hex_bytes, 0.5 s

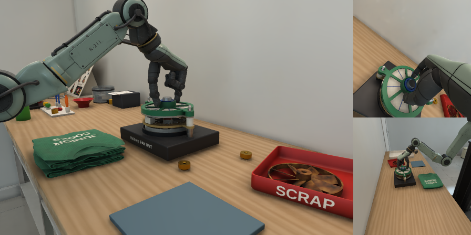R -30 129 757, 0 100 1, 77 -1 64, 36, tips 19 18 149, 19 93 150, 8 54 76, -13 51 67. Base. Camera 269, 0 24 97, 100 2 0

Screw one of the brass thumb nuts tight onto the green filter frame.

5F689955A8168008019F580B7EF8008008218008007F48898017DF885800800800
